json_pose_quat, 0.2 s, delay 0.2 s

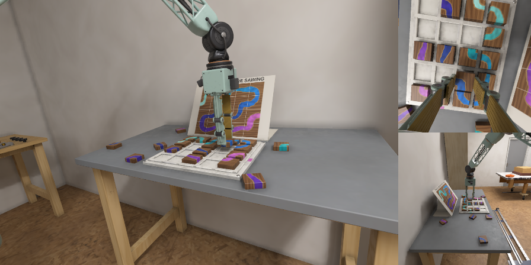R 685 -603 889, 0 0 -100, 100 0 0, 50. Base. Camera 20 -909 1102, 82 51 -25, 50 -86 -11
{"arm": {"position": [0.685, -0.603, 0.889], "rotation": [0.000, -0.706, -0.709, 0.000], "gripper": 0.050}, "base": [0.000, 0.000, 0.000]}

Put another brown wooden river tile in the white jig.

{"arm": {"position": [0.685, -0.602, 0.870], "gripper": 0.041}}
